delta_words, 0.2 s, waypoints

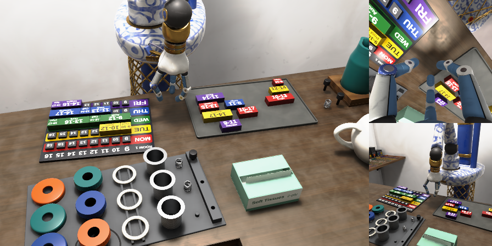R -31 630 840, -7 100 -3, 89 8 45, 38, tips 0 -36 147, 20 11 146, -20 12 147. Base. Camera 706, 1 66 75, 100 -1 0

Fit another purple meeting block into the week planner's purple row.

R right 35 away 23 ccw 22 close 1t500500500i500500500m500500500 B500500500
